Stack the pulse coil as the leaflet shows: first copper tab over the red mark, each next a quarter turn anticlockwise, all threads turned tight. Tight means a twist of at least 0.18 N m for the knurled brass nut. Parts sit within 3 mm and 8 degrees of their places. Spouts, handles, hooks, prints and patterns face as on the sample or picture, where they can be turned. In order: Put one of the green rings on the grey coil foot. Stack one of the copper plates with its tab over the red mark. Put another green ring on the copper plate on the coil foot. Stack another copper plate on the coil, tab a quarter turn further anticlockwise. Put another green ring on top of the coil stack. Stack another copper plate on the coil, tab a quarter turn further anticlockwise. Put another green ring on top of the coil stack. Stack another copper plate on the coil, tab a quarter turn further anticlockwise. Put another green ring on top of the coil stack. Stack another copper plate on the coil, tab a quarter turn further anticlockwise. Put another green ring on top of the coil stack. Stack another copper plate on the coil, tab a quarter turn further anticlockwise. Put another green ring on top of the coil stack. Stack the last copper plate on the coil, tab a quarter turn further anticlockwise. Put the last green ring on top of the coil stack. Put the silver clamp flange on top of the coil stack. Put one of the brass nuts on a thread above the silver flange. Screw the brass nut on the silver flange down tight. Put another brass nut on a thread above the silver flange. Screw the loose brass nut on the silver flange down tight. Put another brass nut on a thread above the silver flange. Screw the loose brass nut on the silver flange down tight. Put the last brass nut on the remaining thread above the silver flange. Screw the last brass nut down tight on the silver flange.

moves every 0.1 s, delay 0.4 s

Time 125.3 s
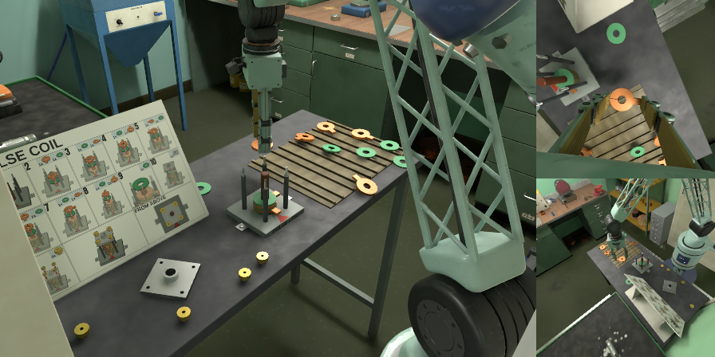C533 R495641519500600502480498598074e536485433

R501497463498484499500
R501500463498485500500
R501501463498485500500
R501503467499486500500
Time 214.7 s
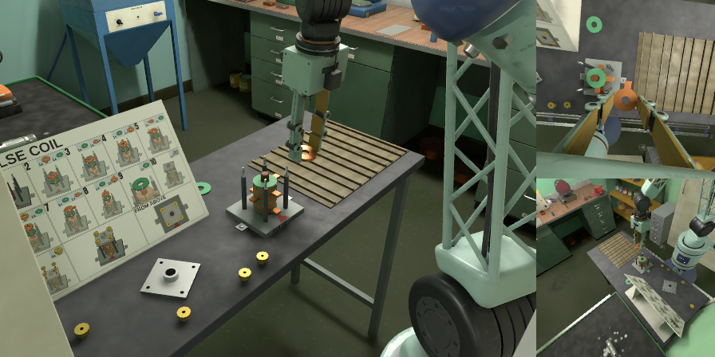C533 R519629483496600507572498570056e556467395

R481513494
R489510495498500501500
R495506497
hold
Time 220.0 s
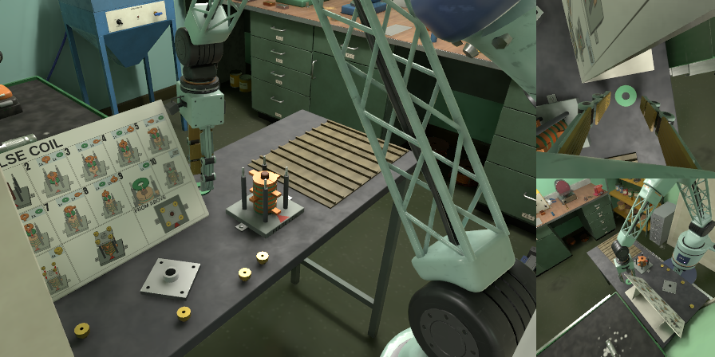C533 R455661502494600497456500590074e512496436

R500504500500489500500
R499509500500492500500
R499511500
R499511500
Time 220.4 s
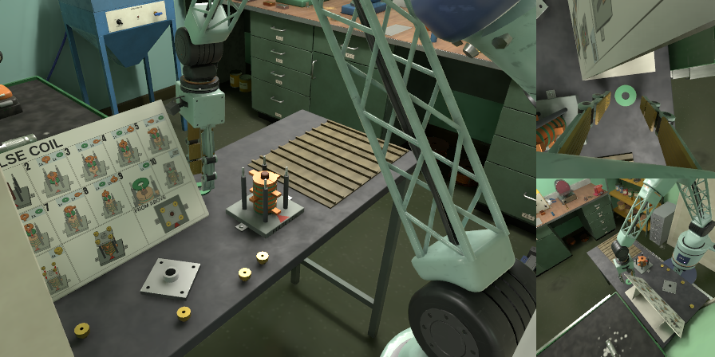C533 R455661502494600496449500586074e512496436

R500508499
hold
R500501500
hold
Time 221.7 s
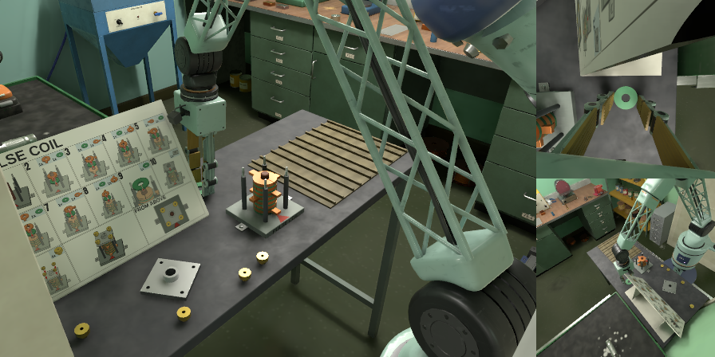C533 R455666502495600496441500581056e510498439

R500500500
R500498500
R501496499
R502496498501500500500
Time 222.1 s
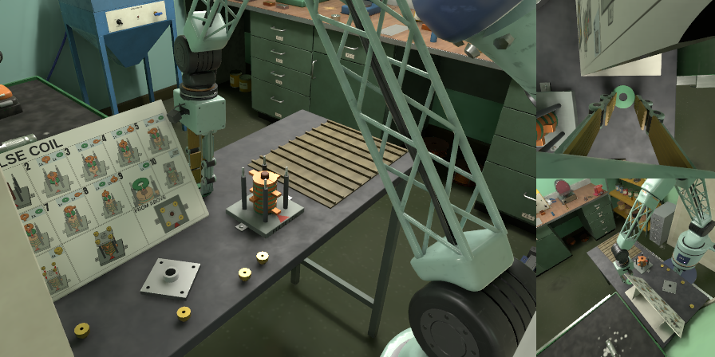C533 R455666502495600495441501581046e510498439

R503498498501500499500
R503500498501500498500
R502500499
hold
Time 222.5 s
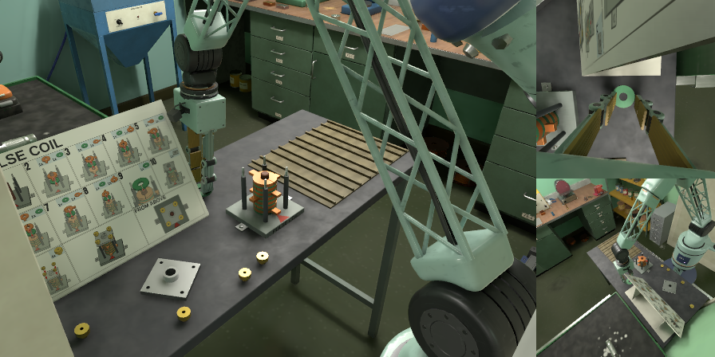C533 R455664502495600496441500581046e510498438

hold
hold
R500500500500500500524
hold
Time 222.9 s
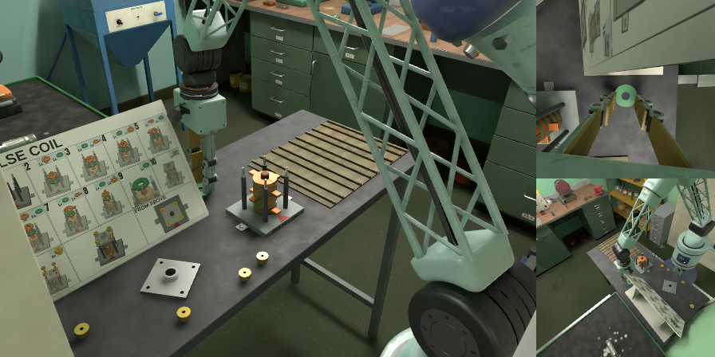C533 R456664501496600497441500581046e510497437

hold
hold
hold
hold
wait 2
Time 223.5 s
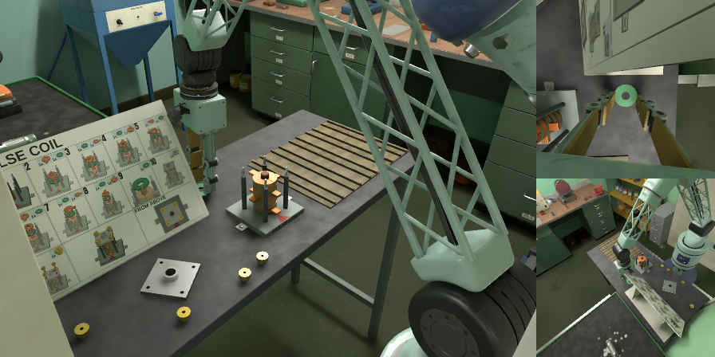C533 R456664501496600497441500581060e510497437

hold
R500502500
R500505499
R500506499
R501506500
hold
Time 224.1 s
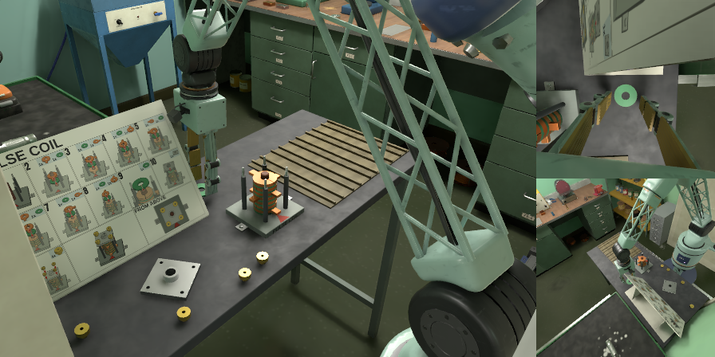C533 R456664501496600497441500581070e510497437

hold
R500500499
hold
R500500500500500500476
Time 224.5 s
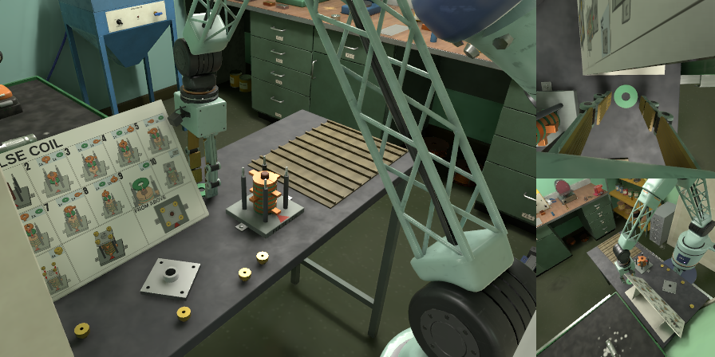C533 R456667501497600497441500581070e510498438

hold
hold
hold
hold
hold
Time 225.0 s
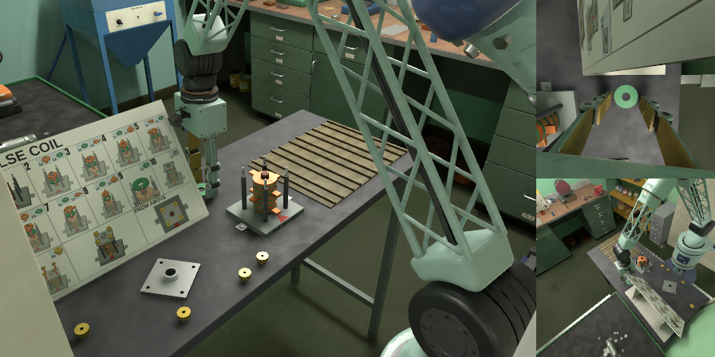C533 R456667501496600497441500581070e510498438

hold
hold
hold
hold
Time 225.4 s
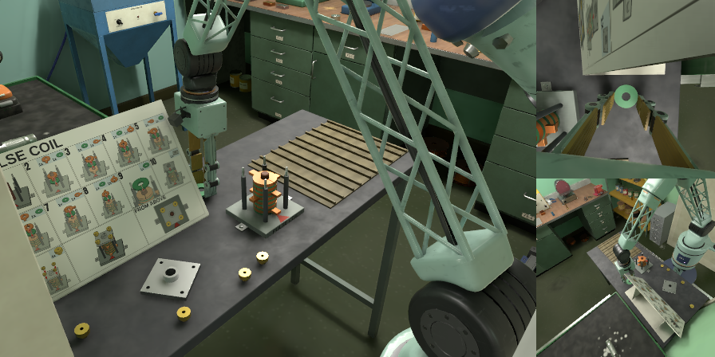C533 R456667501496600497441500581056e510498438

R500497500
R500492500
R500482500
R501474499
R505466497500499500500
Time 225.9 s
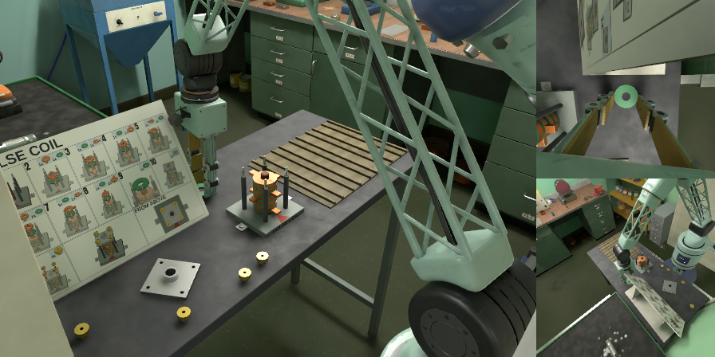C533 R456667501496600497441500581056e510498438

R510462495
R517459491500498500500
R525459486499497500500
R533461482499496499500
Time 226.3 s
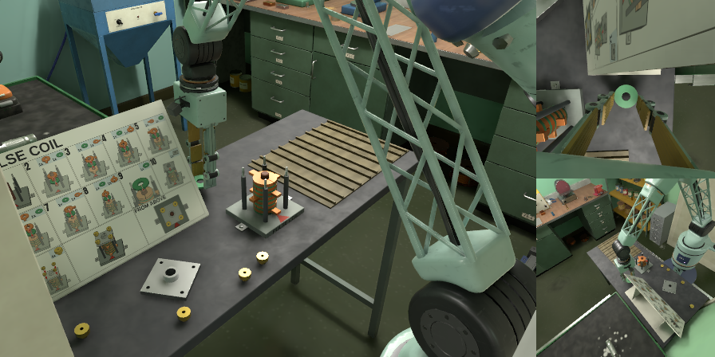C533 R457658501496600497441500581056e512495435

R538465479499495499500
R540473478499495498500
R541481478499495498500
R540491478498495498500
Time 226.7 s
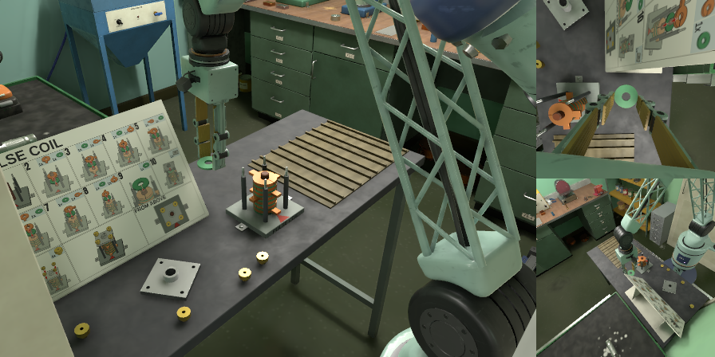C533 R466641496495600498438499578056e522485424

R540497478498496498500
R535505481499496498500
R529510484499497498500
R521514489499498498500
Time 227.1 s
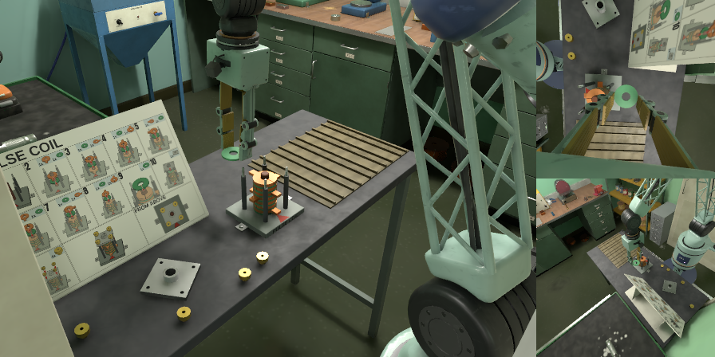C533 R482630487495600499432498573056e536475410

R514513493499498498500
R507509496
hold
R500501500
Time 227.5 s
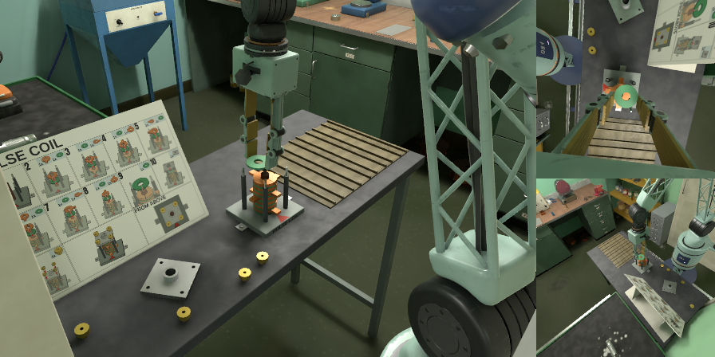C533 R496632479496600498429499570056e545471404

R500501500
R500501500
hold
hold
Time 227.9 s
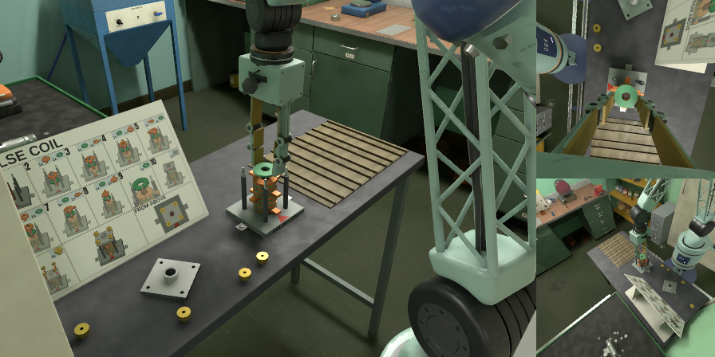C533 R499635478497600497428500569056e545471404

R500500500502500498500
R499500499503500497500
hold
R500501500501500499500
R500502500
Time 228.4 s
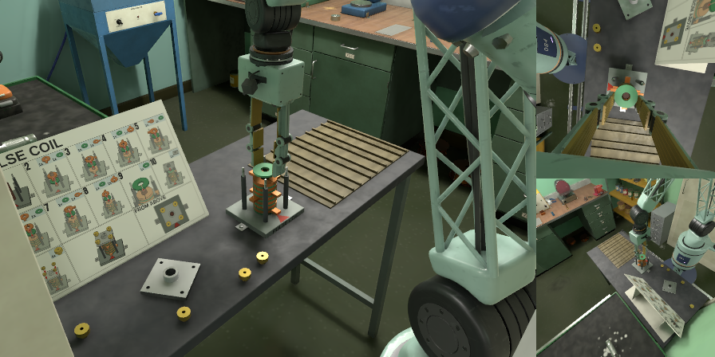C533 R499636478497600497428500569056e545471405

R500505500
R500508500
R500510500
R500508500
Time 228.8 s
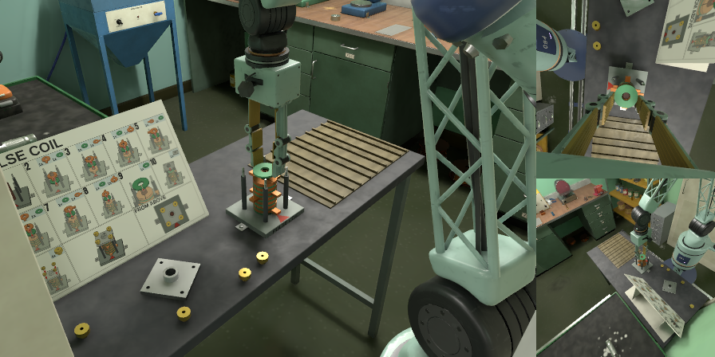C533 R499636477500600500428500569056e544471403

R500505500
hold
hold
R500501500501500500512
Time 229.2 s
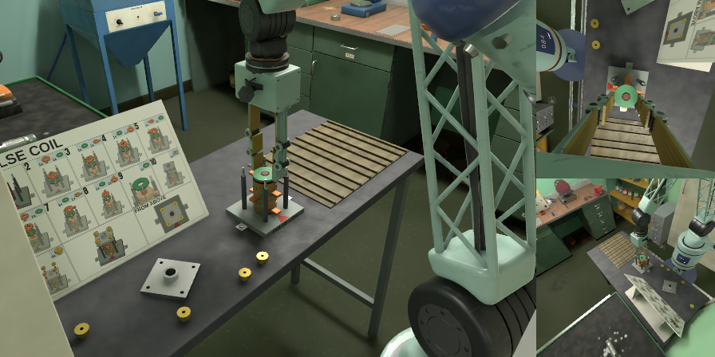C533 R499639477500600499428501569056e542472405

hold
hold
hold
R500500500
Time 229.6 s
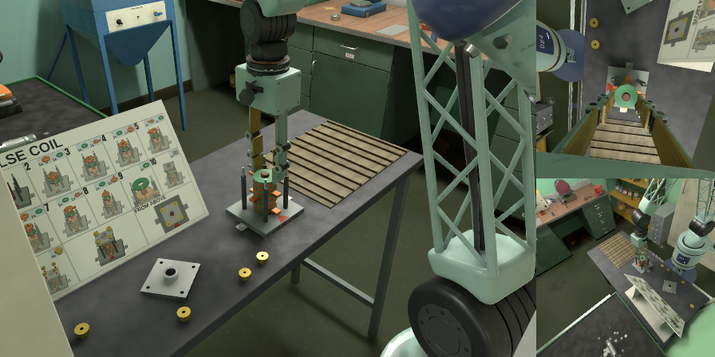C533 R499640477500600499428500569056e542472406

hold
hold
hold
R500497500500500500540
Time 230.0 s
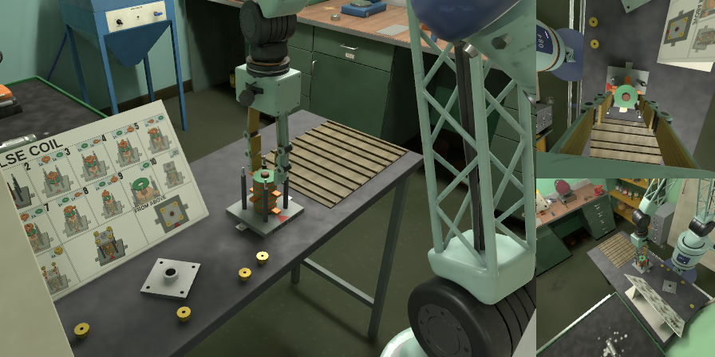C533 R499640477500600500428500569068e542472406

R498494498500499500540
R494491493500498500540
R489491487500496500535
R482494479500494500500
R476500472499492500500
R472504467499491500500
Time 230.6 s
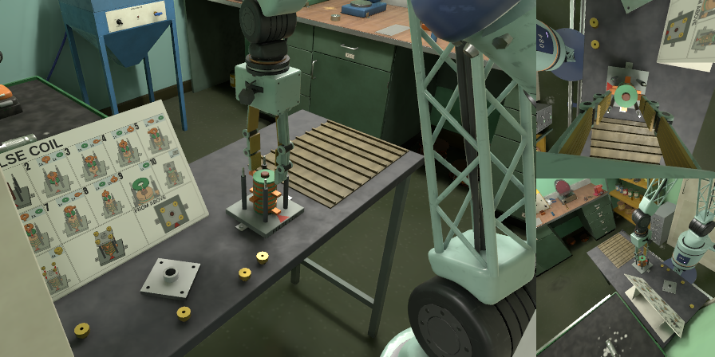C533 R499639477500600500427500569077e543472405

R470507465499490500500
R468510463499489501500
R468514463499489501500
R469517462499490501500
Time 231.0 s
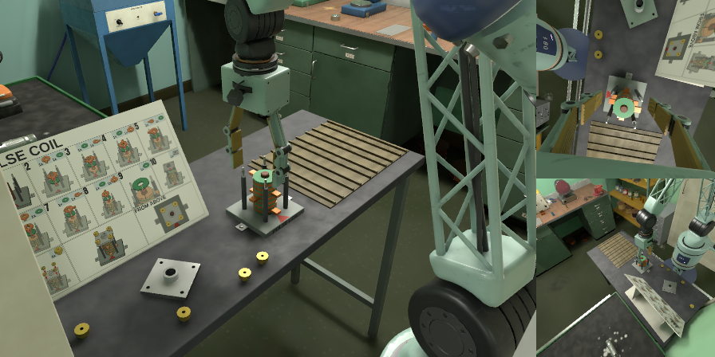C533 R491637469500600501422500562112e541470399

R468520463498490502500
R468522463498489502500
R468523463498489502500
R468522462498490502500
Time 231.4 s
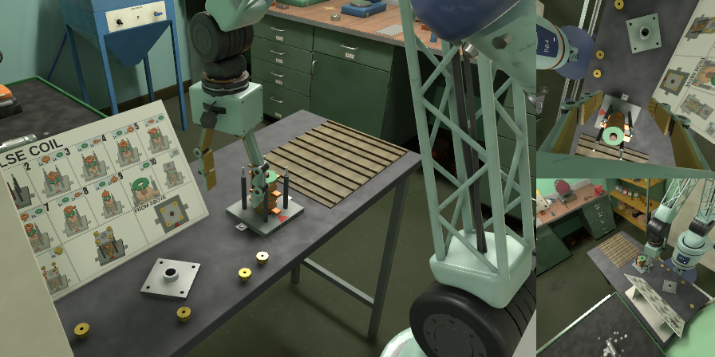C533 R478641453502600502413501550112e534471394

R469519463498490502500
R472515466498490502500
R476513471498492501500
R481509479498494502500
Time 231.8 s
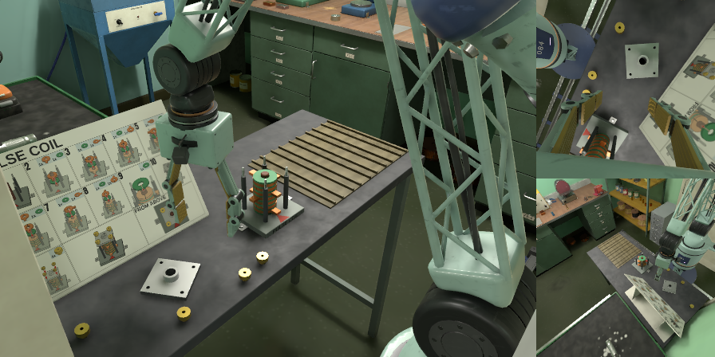C533 R464650437502600502407501535112e523473392

R487506486498496502500
R494504494
R497504498498499501500
R500502500
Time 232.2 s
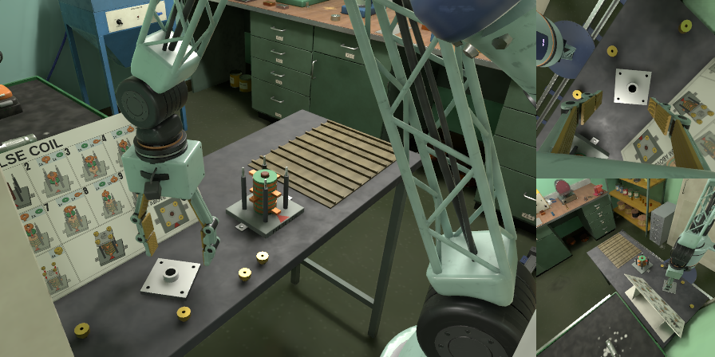C533 R453657423502600502403501522112e512476389

hold
hold
hold
R500502500
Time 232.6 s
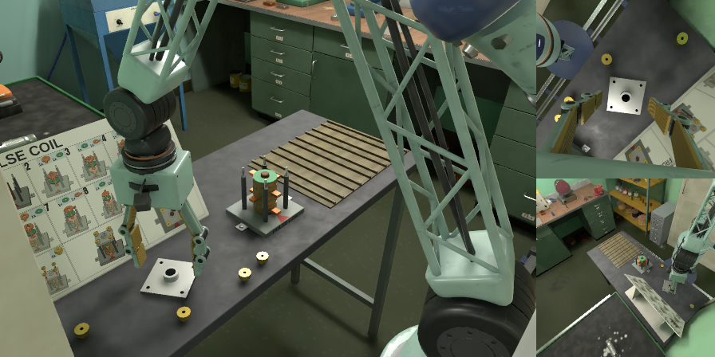C533 R449659419501600501402501518112e509478388

R500505500
R500509500
R500512500
R500514499
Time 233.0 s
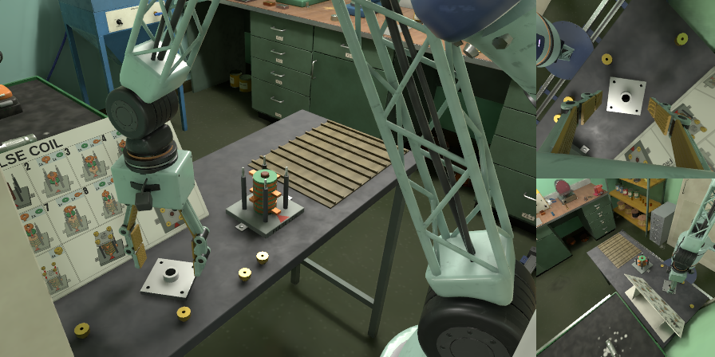C533 R449659419500600500402500518112e509478389

R500514499
R500510500
R500506500
hold
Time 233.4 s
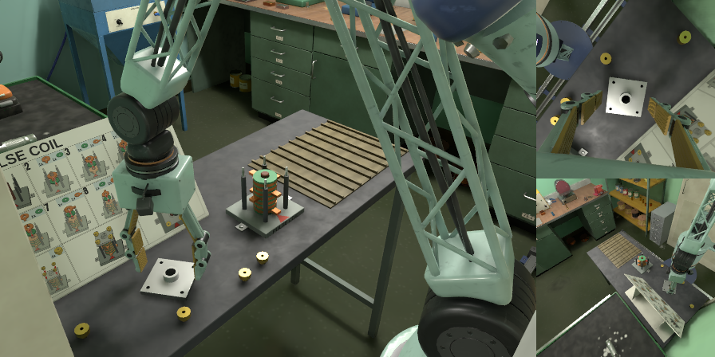C533 R449662419500600500402500518112e507479390

hold
hold
R500500500500500500472
hold
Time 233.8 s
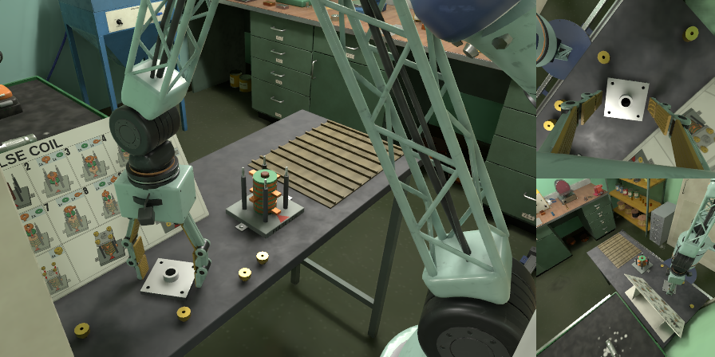C533 R449667419500600500402500518112e503481392

hold
hold
hold
hold
hold
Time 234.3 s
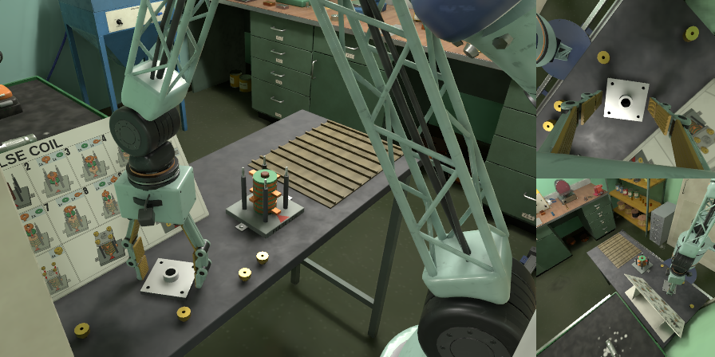C533 R449667419500600500402500518108e503481392

hold
hold
R500498501
R501495502
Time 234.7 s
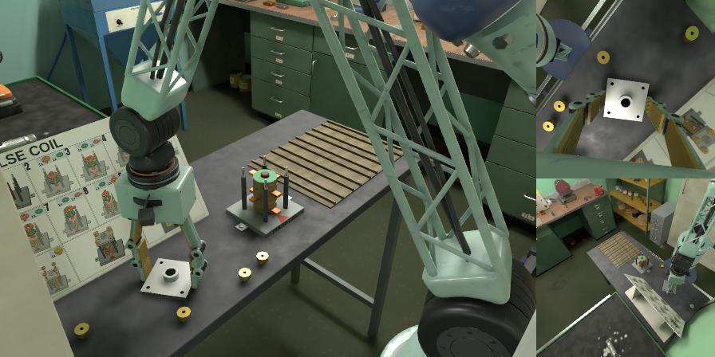C533 R449667419500600500402500518095e503481392

R504488505500502500500
R509481510500503500500
R515473516500505501500
R519469523500507500500
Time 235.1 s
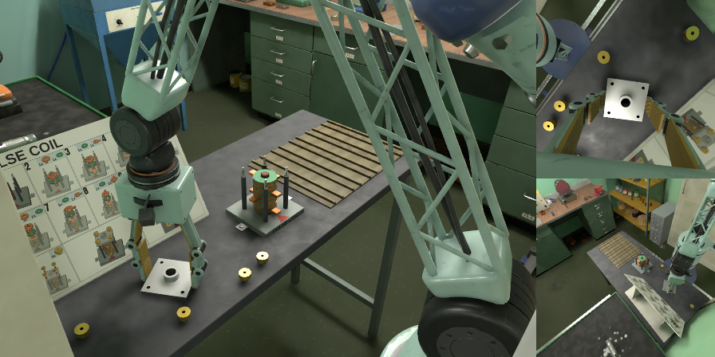C533 R449667419500600500402500518095e503481392

R524466528501508500500
R526466532501509499500
R529465533501510499500
R528466534501510499500
